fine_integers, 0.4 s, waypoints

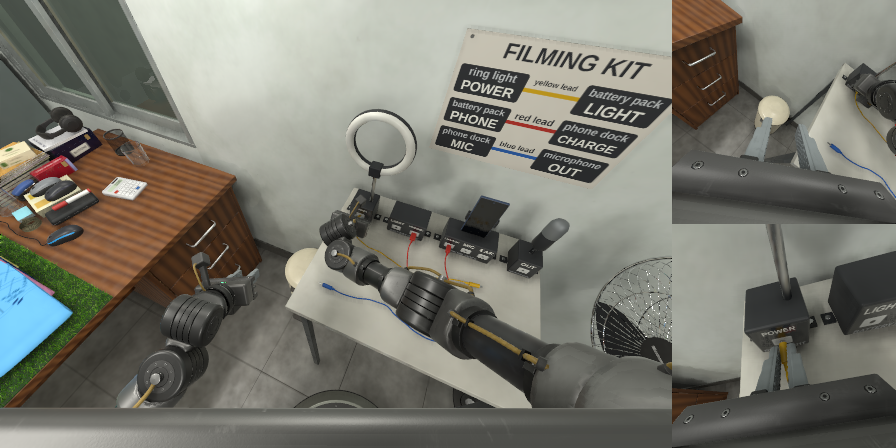R 686 -71 40, 71 -32 -63, -41 -91 0, 11. L 431 218 139, 75 -11 -66, -1 -99 16, 34. Base. Head 0 52. Camera 122 1 740, 61 0 -79, 0 -100 0
68649,-7109,3967,26212,-5676,12500,1052,43143,21817,13877,27320,795,12233,3370,0,0,0,6,9130

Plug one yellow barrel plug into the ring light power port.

69808,-7614,3951,26179,-5646,12622,0,43213,21877,13817,27297,812,12431,3370,14,-1,4,-1,9122
